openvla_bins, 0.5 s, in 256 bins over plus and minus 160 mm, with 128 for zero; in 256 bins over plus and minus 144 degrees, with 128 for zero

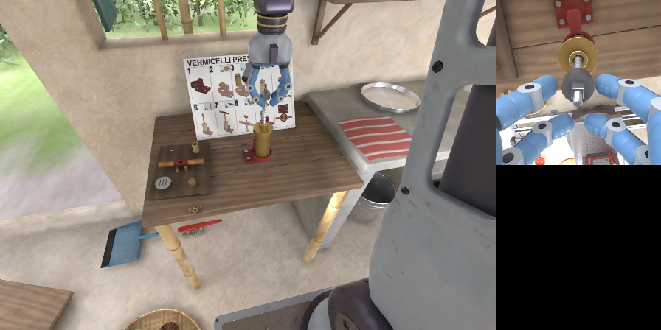R 47 -169 549, 0 69 72, 100 -6 6, 30, tips 19 -24 146, 18 22 147, -18 12 143, -18 -12 143. Camera 568, 0 -70 -72

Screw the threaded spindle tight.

139 122 134 128 92 90 58 128 128 128 128 128 128 128 131 129 128 125 129
